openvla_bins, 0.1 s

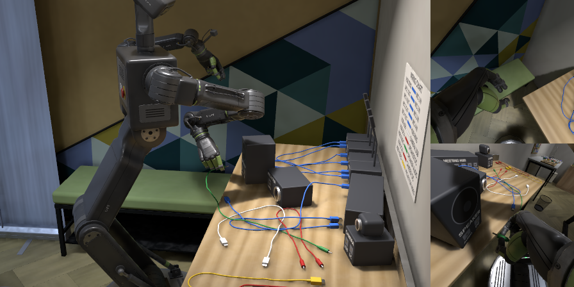R 27 100 1886, 42 84 35, 13 32 -94, 0, tips 18 34 106, 19 54 109, 6 45 62, -10 43 56, -22 42 51. L 23 -300 2254, 42 91 -5, -34 11 -93, 20, tips 15 -29 124, 23 -64 126, 7 -64 125, -10 -40 66, -21 -39 60. Base. Camera 794, 0 -94 -35

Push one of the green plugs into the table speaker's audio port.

128 132 130 128 127 128 0 128 129 127 128 127 127 128 128 129 128 128 128 128 128 128 128 128 128 128 128 128 53 128 128 128 128 128 128 128 128 128 128 128 128 128 128 128 128 128 128
